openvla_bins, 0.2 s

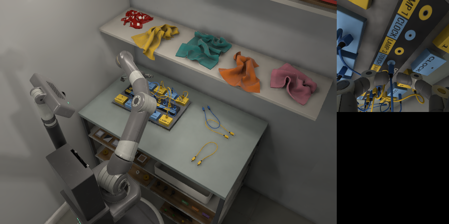R -150 -135 1883, 38 61 70, 13 -78 61, 13, tips 0 -20 158, 30 125 156, 0 17 160, -30 120 161. Base. Camera 1381, 0 -67 -74

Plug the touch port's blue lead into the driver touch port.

128 128 128 128 128 128 22 128 128 128 128 128 128 128 128 128 128 129 128 128 128 128
